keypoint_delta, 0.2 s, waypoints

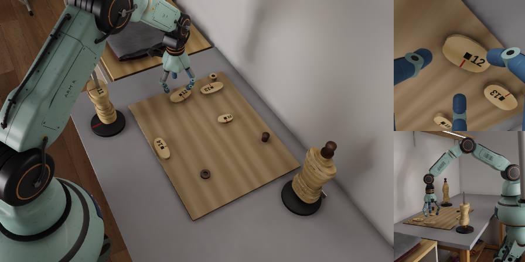R -50 873 870, 0 100 0, 74 0 67, 68, tips 0 -42 147, 37 21 147, -36 21 146. Base. Camera 961, 2 80 60, 100 -2 0

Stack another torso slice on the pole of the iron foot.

R505509502497500499504499504t500499499i500500499m500500500
